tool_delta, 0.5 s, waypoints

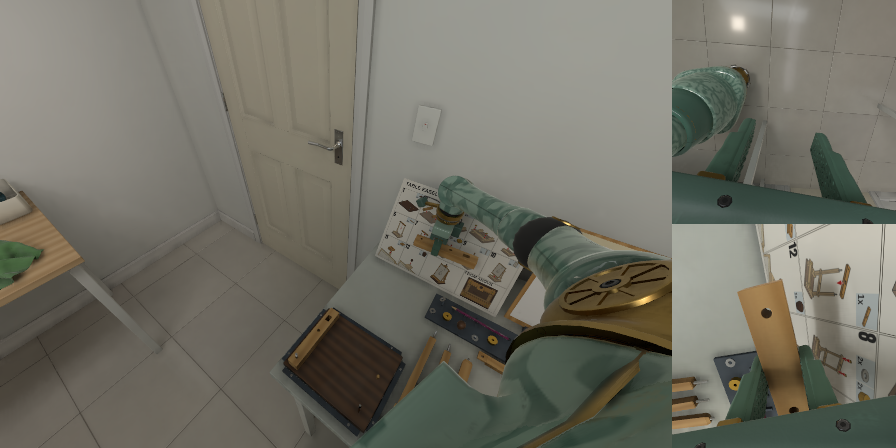R 310 612 568, 0 100 -1, 53 1 85, 29. L -516 396 -47, 1 100 -1, -71 1 70, 54. Base. Head -35 42. Camera 765, 0 67 74, 100 0 0

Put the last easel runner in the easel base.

R517331521500500433471 L501500500 B500500500 E500500
